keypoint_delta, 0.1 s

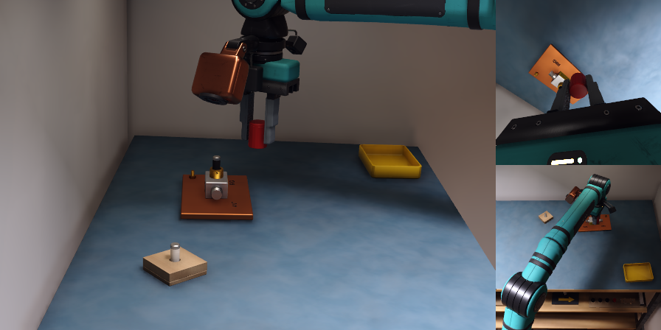R 30 365 1253, 0 100 0, 88 0 -47, 29. Camera 1278, 1 32 95, 100 -4 0

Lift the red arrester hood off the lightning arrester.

R527511502528499490472499510
